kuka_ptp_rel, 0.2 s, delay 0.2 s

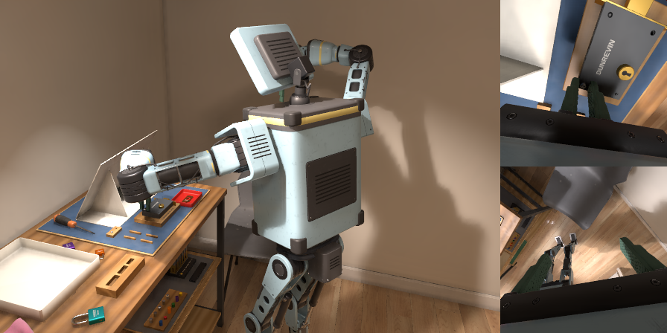R joints -16 137 32 92 131 -86 24, 436 -362 1260, 0 0 -100, 0 -100 0, 110. L joints 67 66 -69 100 -105 83 163, 431 406 919, 1 0 -100, -76 -65 -1, 16. Torso joints 508. Base. Camera -921 972 1728, 71 -58 -40, -62 -79 3

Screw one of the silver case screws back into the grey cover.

L: GRIP(0.0)
